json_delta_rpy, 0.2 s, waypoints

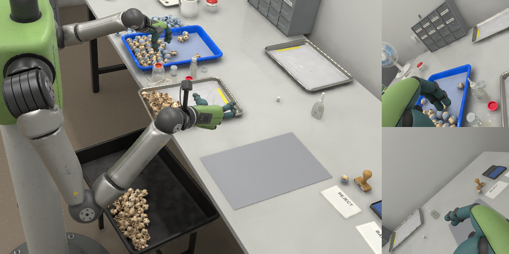R 565 -111 331, 35 89 -29, 91 -40 -12, 96, tips 15 -12 123, 24 105 124, 6 106 125, -10 40 67, -22 39 60. L 509 427 203, 21 12 -97, -73 -65 -23, 49, tips 15 -15 124, 24 -79 125, 7 -80 125, -10 -40 66, -21 -39 60. Camera 160 -1213 1233, 22 72 -65, 97 -22 8

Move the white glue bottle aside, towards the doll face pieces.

{"right": {"position": {"x": -0.1, "y": 0.0, "z": -0.1}, "thumb": {"thumb_x": -0.1, "thumb_y": 0.3, "thumb_z": 0.1}, "index": {"index_x": -0.6, "index_y": 0.3, "index_z": -0.1}, "middle": {"middle_x": -0.1, "middle_y": 0.0, "middle_z": 0.0}, "ring": {"ring_x": 0.0, "ring_y": 0.1, "ring_z": -0.3}, "little": {"little_x": 0.8, "little_y": -0.4, "little_z": -0.3}}, "left": {"position": {"x": 21.6, "y": 8.0, "z": -4.1}, "rotation": {"roll": -0.7, "pitch": 1.9, "yaw": -1.0}, "grip": 0.43, "thumb": {"thumb_x": 0.0, "thumb_y": -5.0, "thumb_z": 0.0}, "index": {"index_x": 0.0, "index_y": 5.0, "index_z": 0.0}, "middle": {"middle_x": 0.0, "middle_y": 4.0, "middle_z": 0.0}, "little": {"little_x": 0.3, "little_y": 0.0, "little_z": 0.1}}}
